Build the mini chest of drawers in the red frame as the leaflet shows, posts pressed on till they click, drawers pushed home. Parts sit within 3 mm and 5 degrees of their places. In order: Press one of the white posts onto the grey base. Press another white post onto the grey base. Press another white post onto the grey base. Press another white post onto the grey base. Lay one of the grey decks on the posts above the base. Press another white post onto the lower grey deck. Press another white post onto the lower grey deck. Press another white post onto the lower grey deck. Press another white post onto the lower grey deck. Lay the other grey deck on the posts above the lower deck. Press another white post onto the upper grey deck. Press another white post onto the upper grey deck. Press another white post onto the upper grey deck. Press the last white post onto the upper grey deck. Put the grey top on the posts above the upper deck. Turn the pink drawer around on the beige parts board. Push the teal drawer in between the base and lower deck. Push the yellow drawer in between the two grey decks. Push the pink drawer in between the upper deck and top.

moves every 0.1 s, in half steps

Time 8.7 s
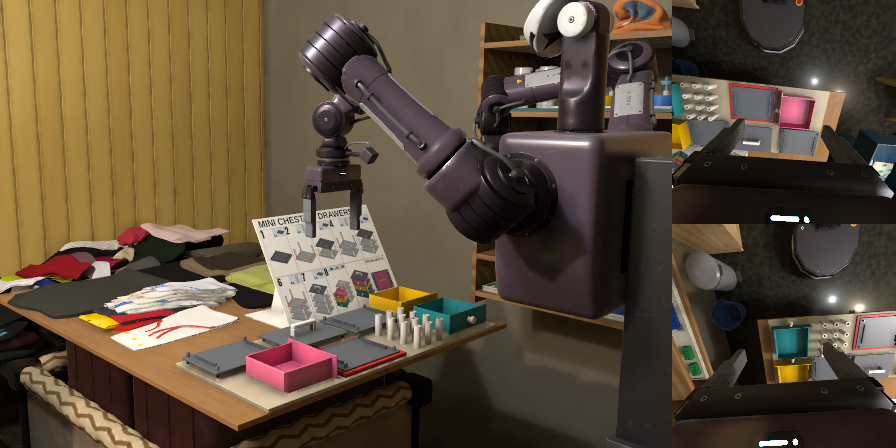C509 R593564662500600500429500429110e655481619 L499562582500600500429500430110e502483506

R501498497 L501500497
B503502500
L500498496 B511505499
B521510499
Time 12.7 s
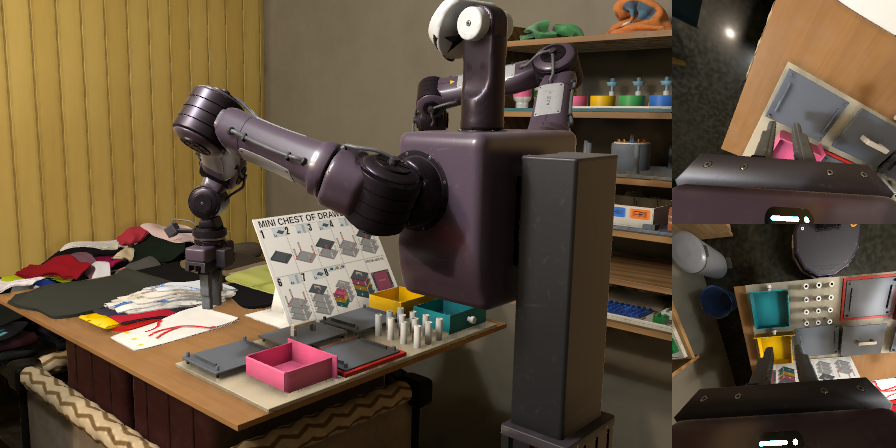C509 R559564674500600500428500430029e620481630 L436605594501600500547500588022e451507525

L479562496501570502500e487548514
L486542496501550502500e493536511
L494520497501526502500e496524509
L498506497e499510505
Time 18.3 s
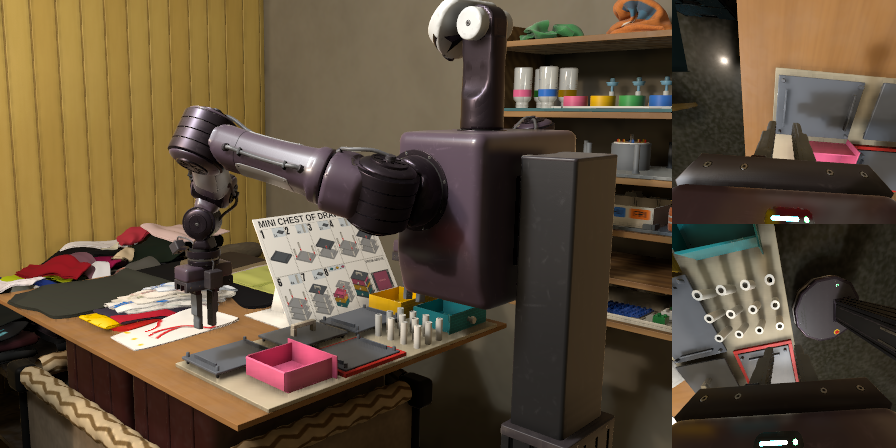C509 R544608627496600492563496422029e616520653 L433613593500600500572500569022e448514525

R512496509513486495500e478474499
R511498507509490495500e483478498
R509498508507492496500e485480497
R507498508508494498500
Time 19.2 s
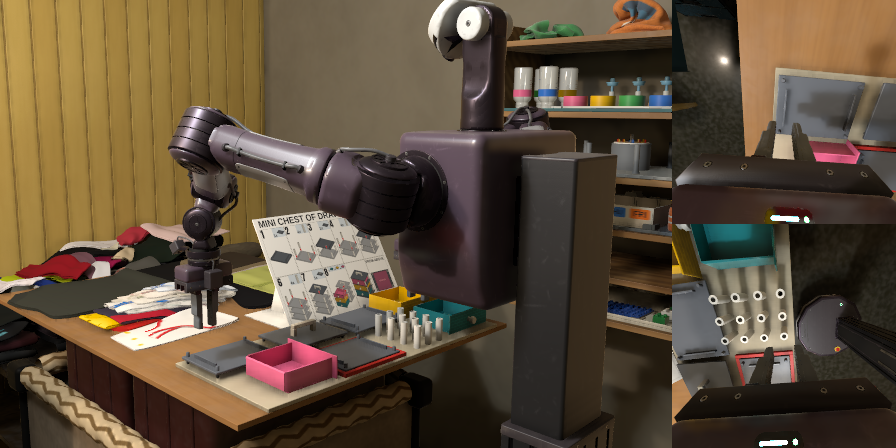C509 R547608629500600500570500428029e612514652 L433613593500600500572500569022e448515525

R501522497
R501550497
R502576499e474526511
R502588499e472542512
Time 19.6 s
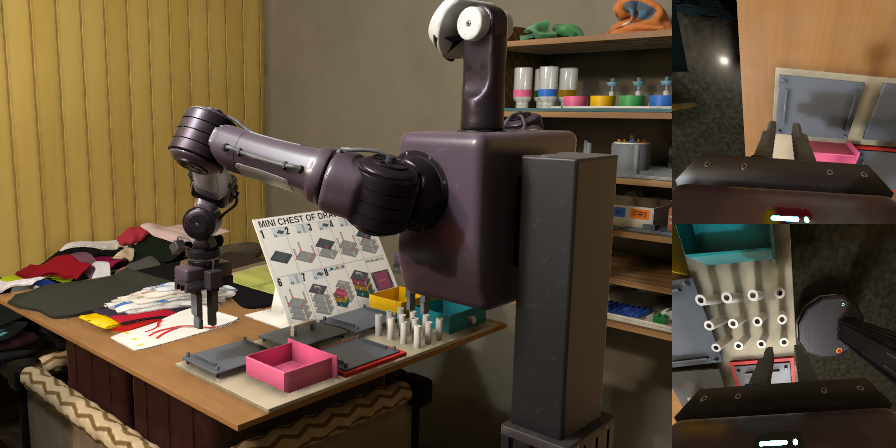C509 R547618629500600500569500428029e609518654 L433613593500600500572500569022e448515525

R501576497e479550512
R501554497e491540508
R503528498e495520503
Re498506501
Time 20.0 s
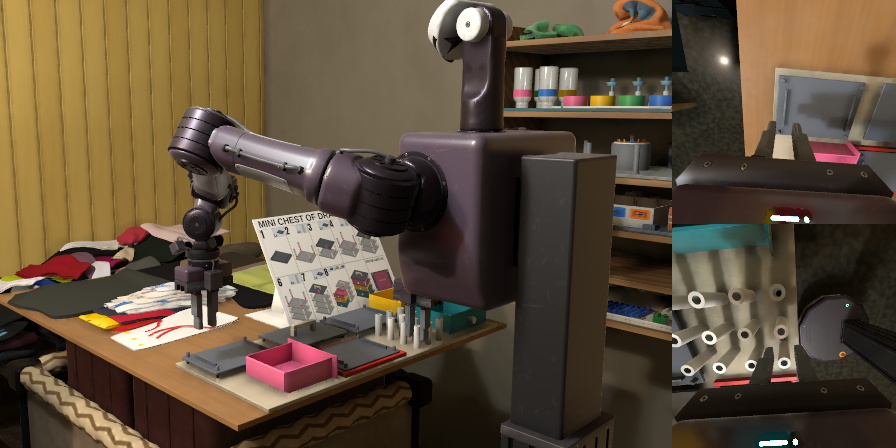C509 R547631629500600500569499428029e606526655 L433613593500600500572500569022e448515525

hold
R499498498500500500471
hold
hold
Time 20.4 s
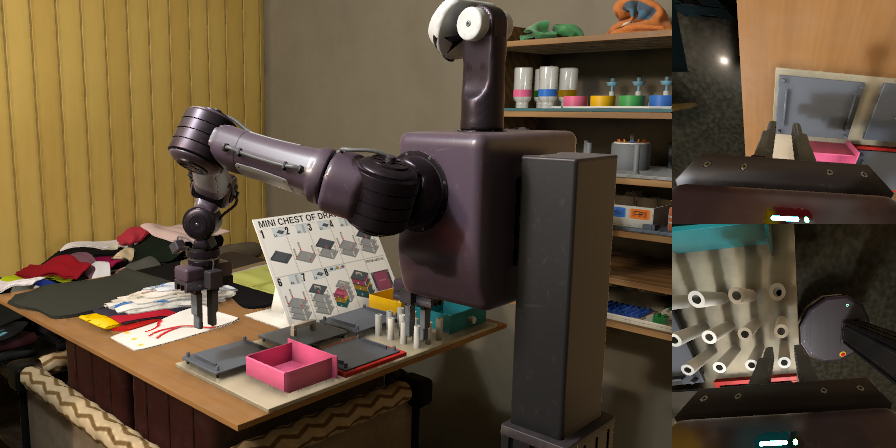C509 R547631629500600500569500428029e606526655 L433613593500600500572500569022e448515525

hold
hold
hold
hold
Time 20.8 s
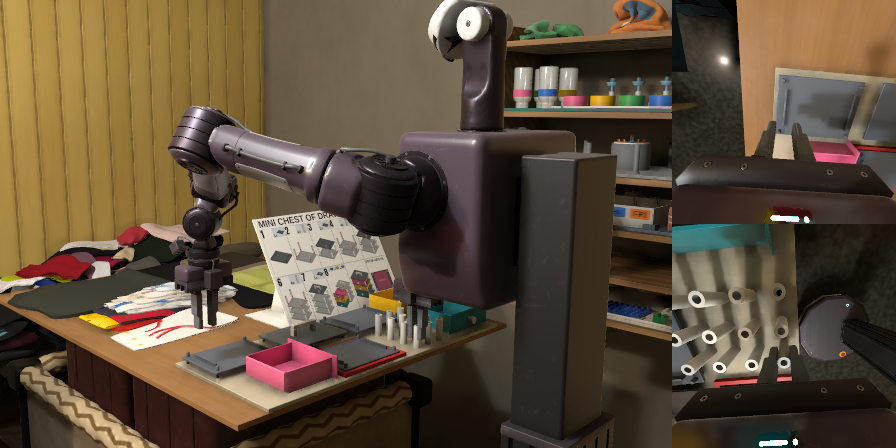C509 R547631629500600500569500428015e606526655 L433613593500600500572500569022e448515525

hold
R502496499
R502480499
R498460497
R486452492
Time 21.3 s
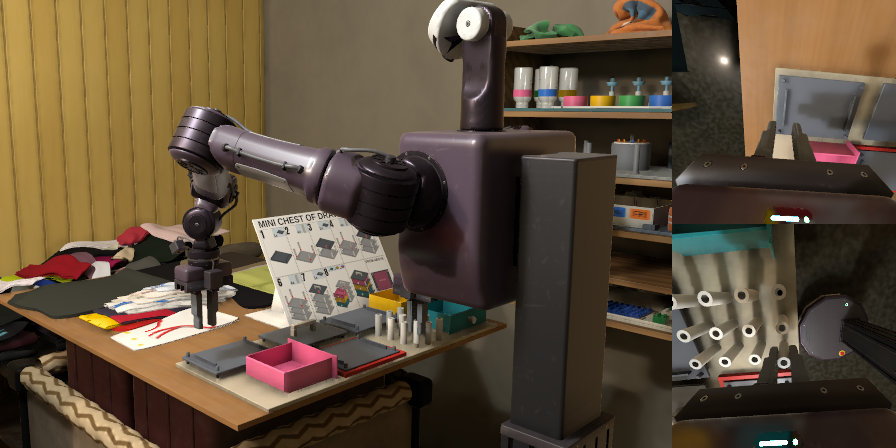C509 R546627629500600500570500428015e607524655 L433613593500600500572500569022e448515525

R469454486
R450472481
R435490475e421486499
R426498471e408492493
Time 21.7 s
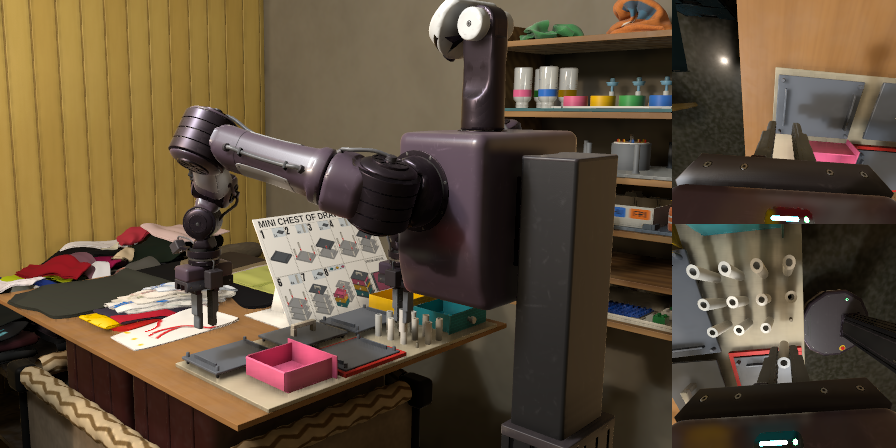C509 R536621626500600500569500428015e596521655 L433613593500600500572500569022e448515525

R418498471e408498489
R416498468e409504483
R415498469e414504478
R413498470e414504471
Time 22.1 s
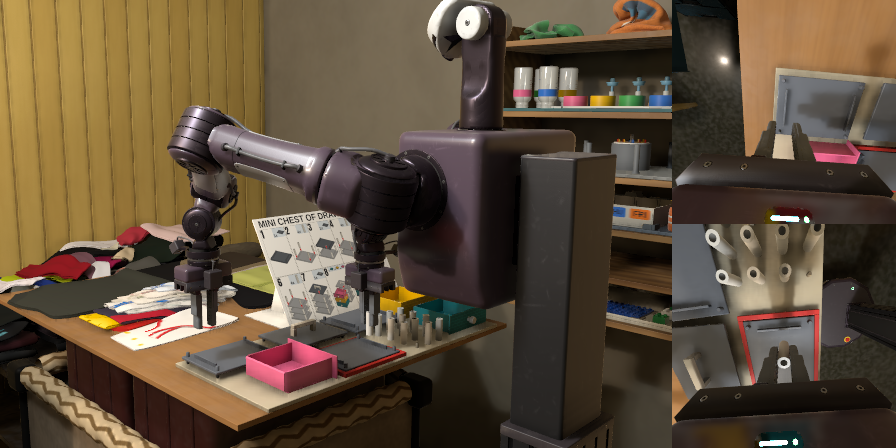C509 R517620619501600500569499428015e575520651 L433613593500600500572500569022e448514525

R412498468e414506464
R412498468e420508461
R418500471e428508459
R433504476
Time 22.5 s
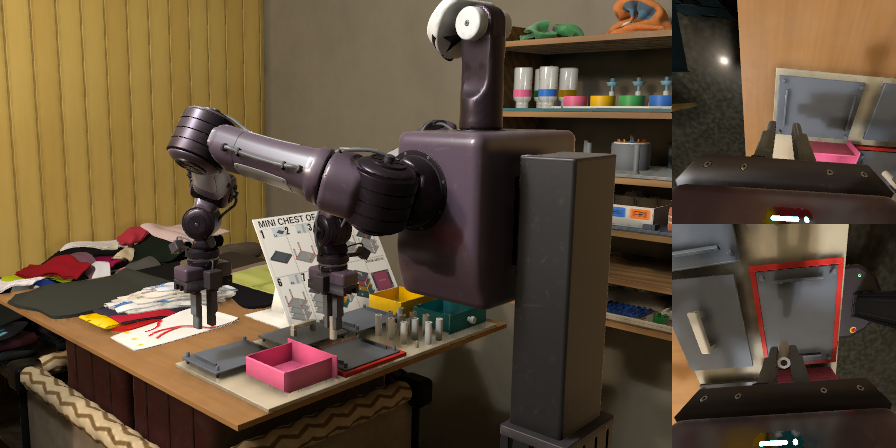C509 R497621613501600500569499428015e557522643 L433613593500600500572500569022e448514525

R450508481
R465506488
R479504491
R491504496
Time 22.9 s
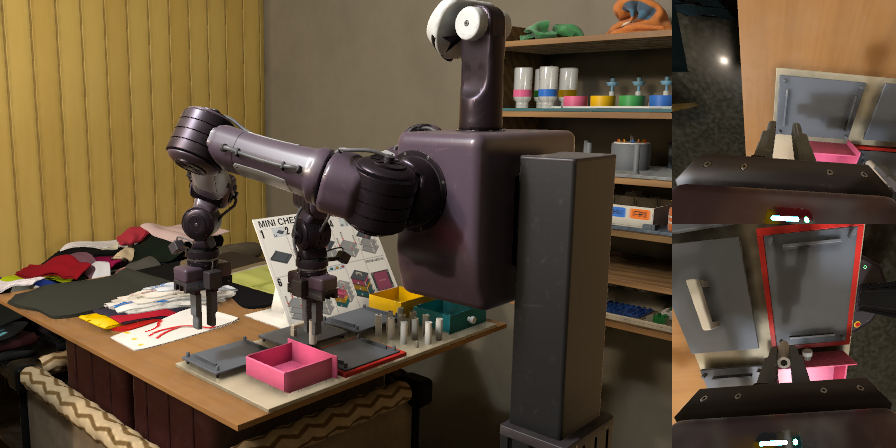C509 R487622610501600500569499428015e550524637 L433613593500600500572500569022e448514525

R496502498
R500500500
hold
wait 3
R505498501
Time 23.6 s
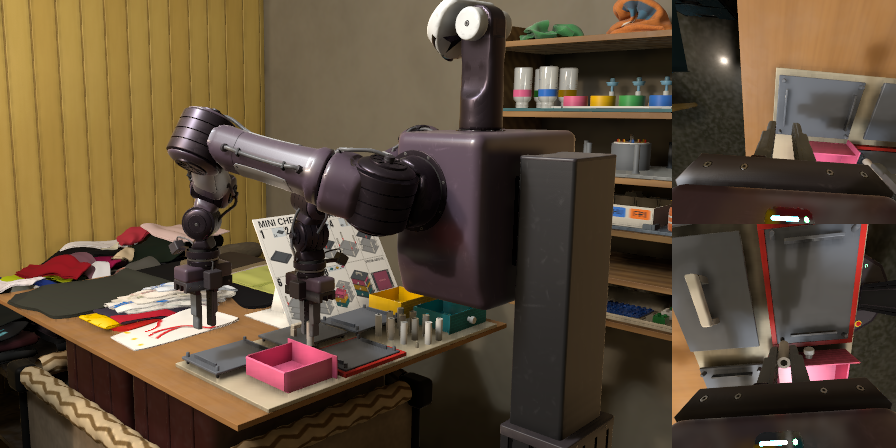C509 R486623609500600500569500428015e549524637 L433613593500600500572500569022e448514525

hold
R504500502
hold
hold
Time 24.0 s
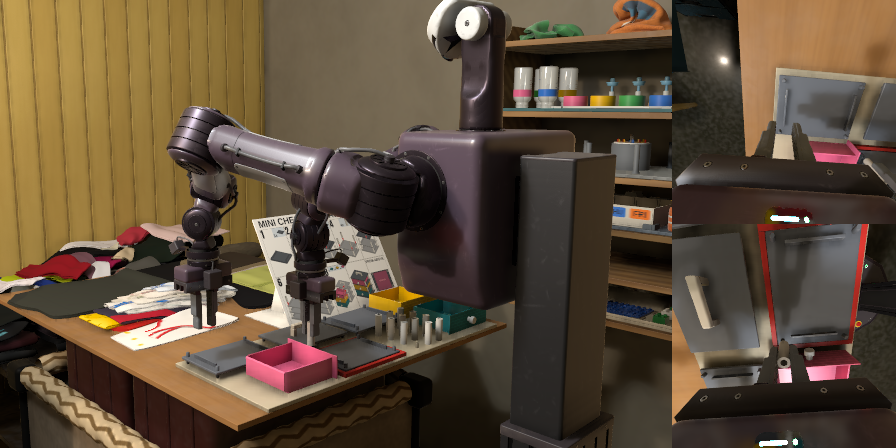C509 R487623610500600500569500428015e549524637 L433613593500600500572500569022e448514525

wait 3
R502502499
R500506500
R501508502
R503508501
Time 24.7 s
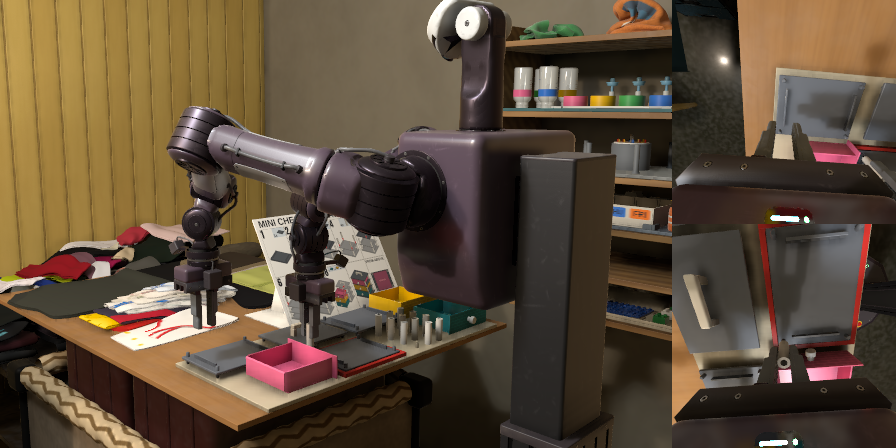C509 R486624610500600500570500428015e549525637 L433613593500600500572500569022e448514525

R503508498
R503510498
R504512500
R503514501
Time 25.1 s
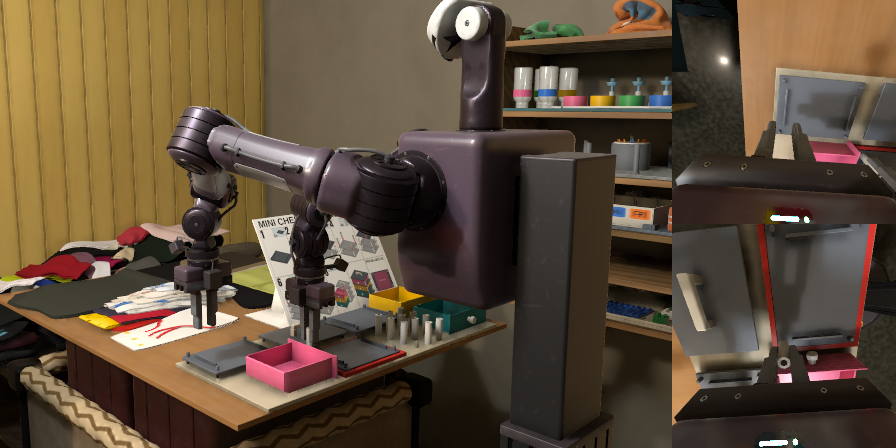C509 R486627610500600500569500428015e549527637 L433613593500600500572500569022e448514525

R502516499
R503514501
R504518500
R504522500
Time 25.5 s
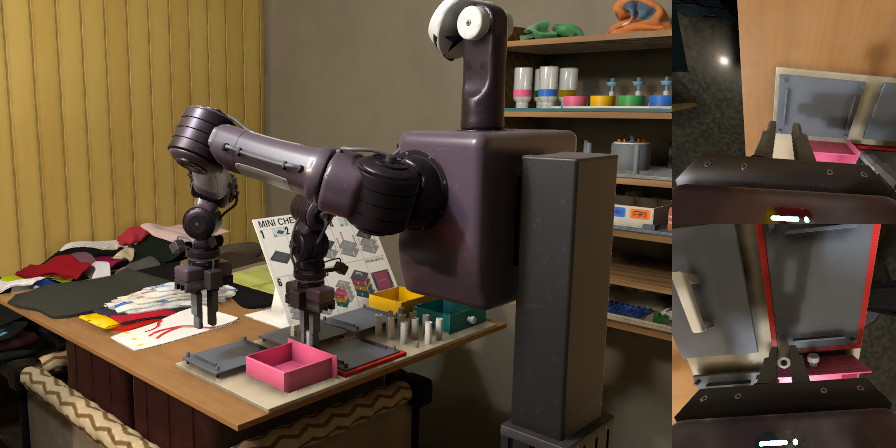C509 R486628610500600500569500428015e548528636 L433613593500600500572500569022e448514525

hold
R504522500
hold
hold
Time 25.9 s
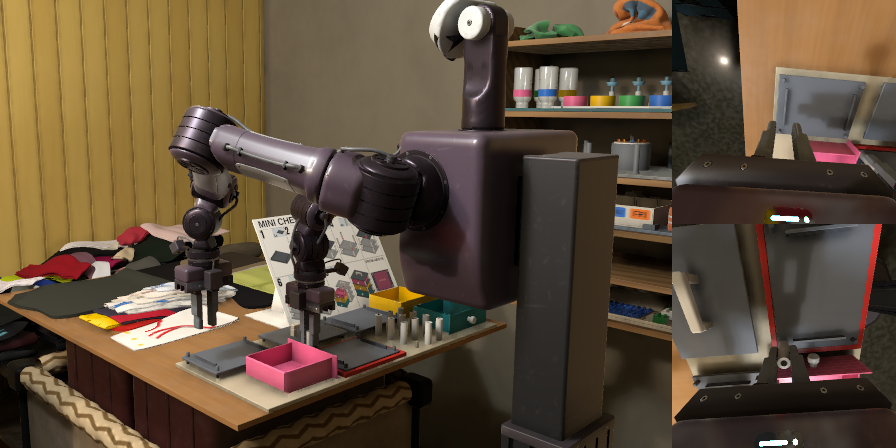C509 R486629610500600500569500428015e548528636 L433613593500600500572500569022e449515526

R504508500
R504500500500500500514
R504498500
hold
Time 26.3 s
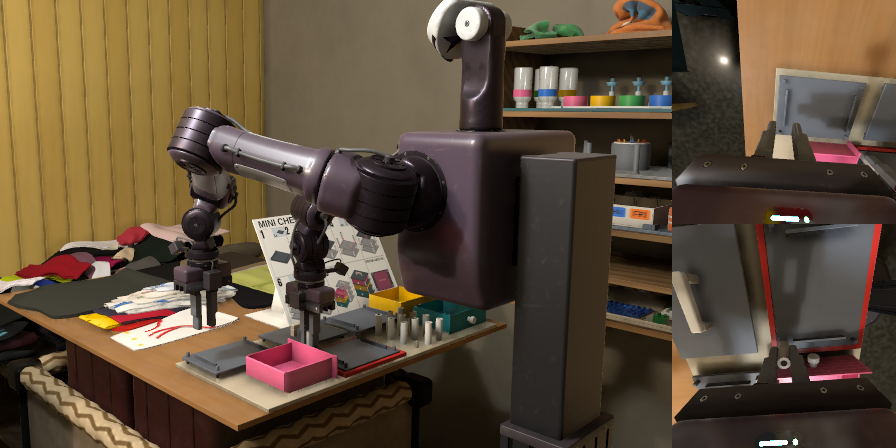C509 R486629610500600500569500428015e549528637 L433614593500600500572500569022e448515526

L503496498500500500500
R503498498
hold
R503494501
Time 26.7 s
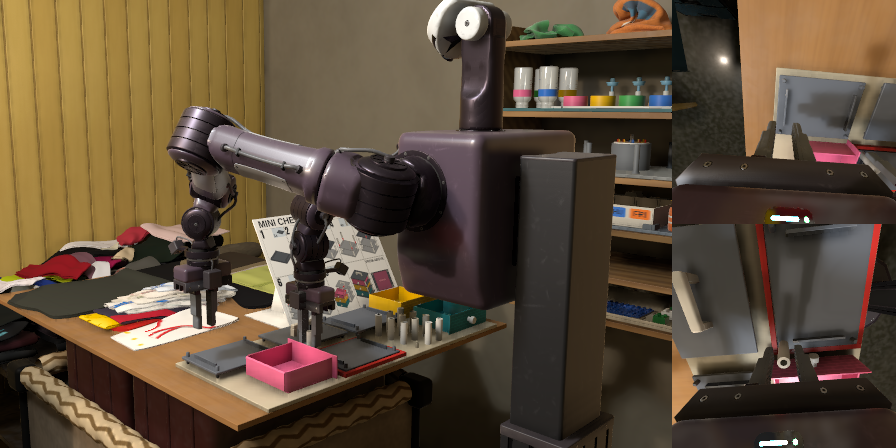C509 R486628610500600500569500428029e548528637 L433613593500600500572500569022e448514525

R503474501
R508454502e509468504
R531448514e530464520
R557456527
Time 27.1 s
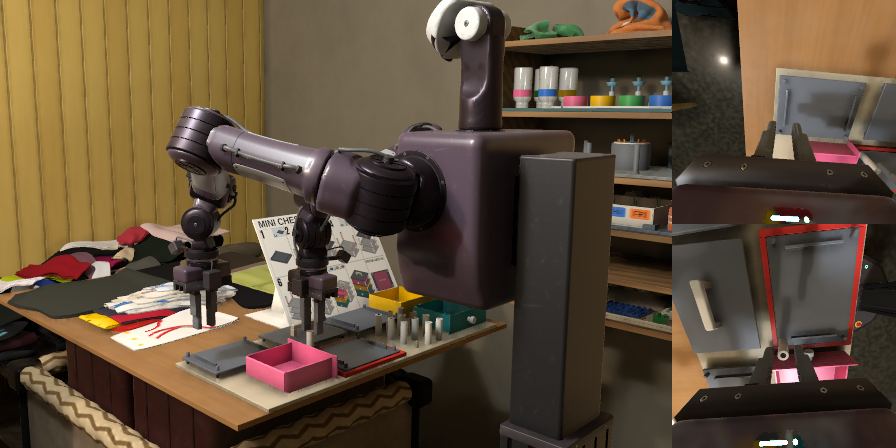C509 R488622611500600500569500428029e552522639 L433613593500600500572500569022e448515525

R578476538
R592494546
R597500548
R597500548e590492536
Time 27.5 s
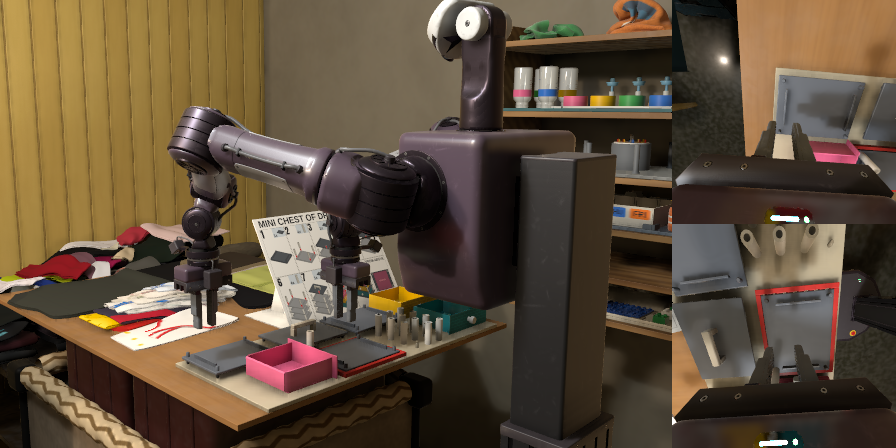C509 R508617621500600500569500428029e570520649 L433613593500600500572500569022e448515525

R596502546e593490529
R596502546
R593502545
R588502544500498500500
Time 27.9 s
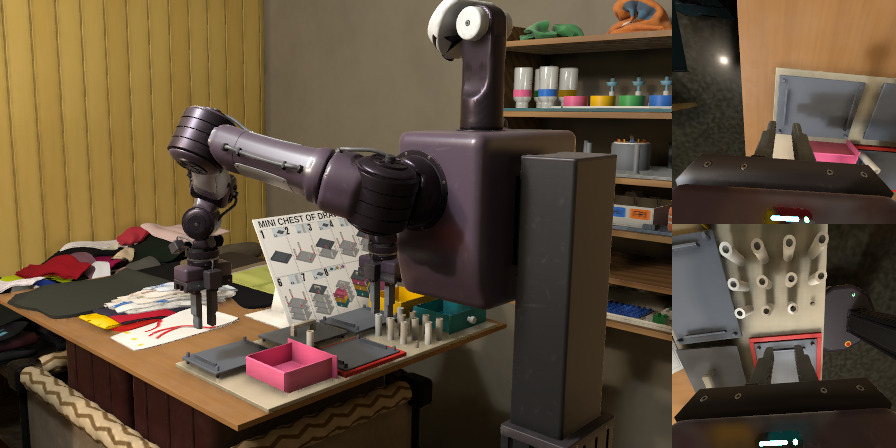C509 R529618631499600500569500428029e593519654 L433613593500600500572500569022e448514525

R570508533
R544514521
R518510508
R504504500
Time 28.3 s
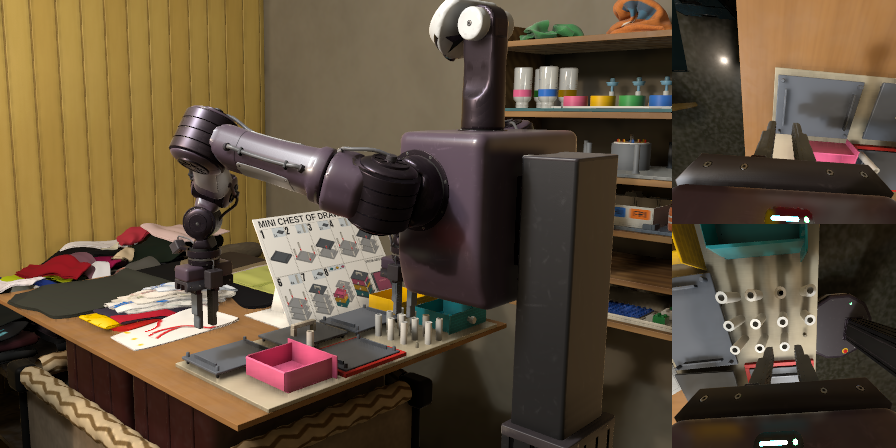C509 R540620637499600500570500429029e605521655 L433613593500600500572500569022e448515526

R501500497
hold
hold
hold
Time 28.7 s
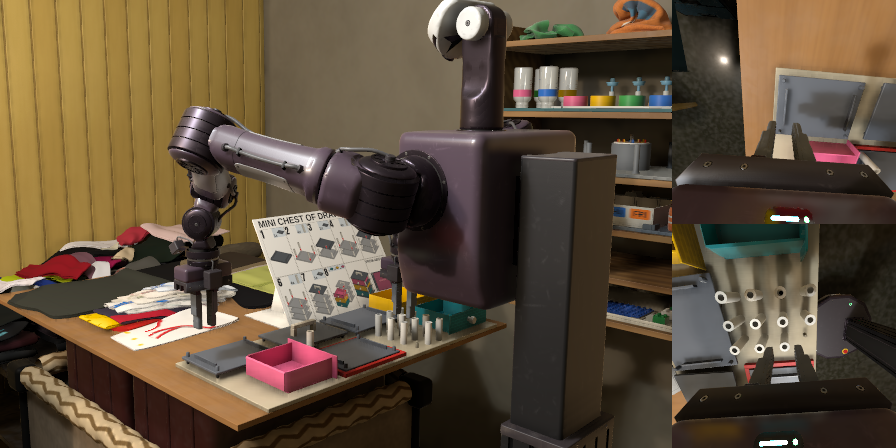C509 R540620637500600500570500429029e605521655 L433613593500600500572500569022e448515526

R501498497
R498498497
hold
hold
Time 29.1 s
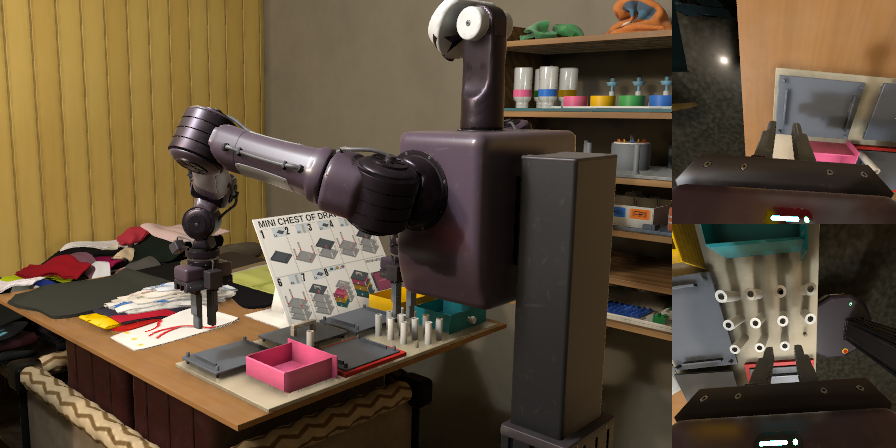C509 R539620636500600500570500429029e605521655 L433613593500600500572500569022e448515526

hold
R503522498500502500500
R502544496e479514503
R501550497
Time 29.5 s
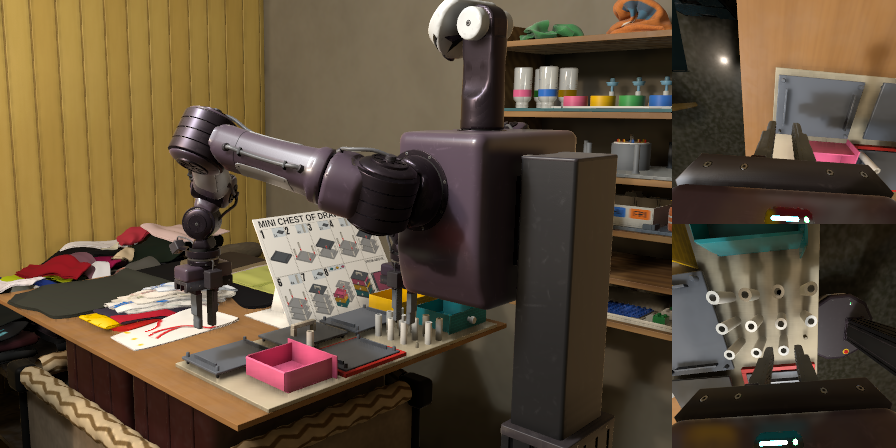C509 R540625636500600500569500428029e603523655 L433613593500600500572500569022e448514526

R499542498
R502524499
hold
hold
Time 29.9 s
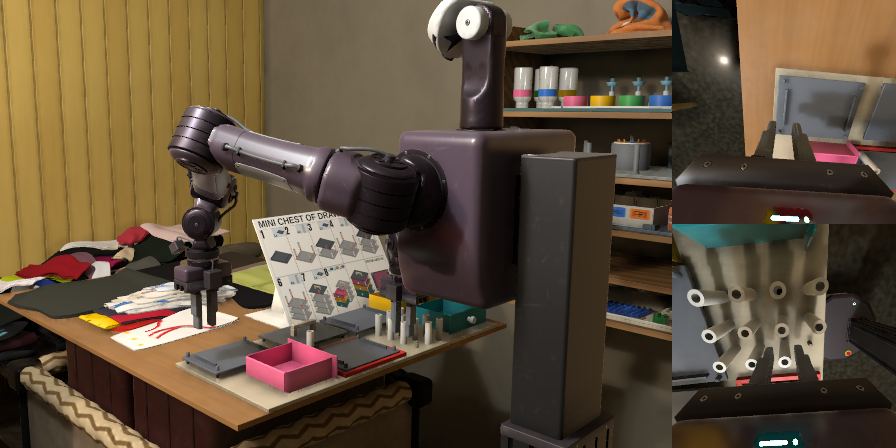C509 R539631636500600500569500428029e601526656 L433613593500600500572500569022e448514526

R501498497500500500471
hold
hold
hold
